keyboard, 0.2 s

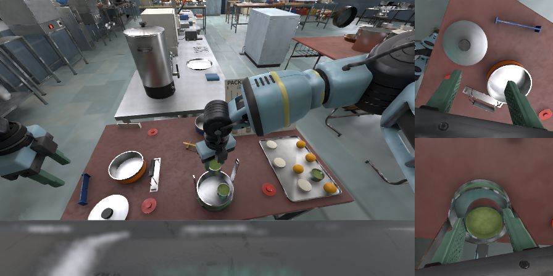R 26 430 257, 1 100 0, 90 -1 44, 51. L -400 343 180, 0 100 1, -38 -1 92, 60. Base. Head 0 49. Camera 589, 0 75 66, 100 0 0

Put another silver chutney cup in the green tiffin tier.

R> a8 f19 s8 e2 x10
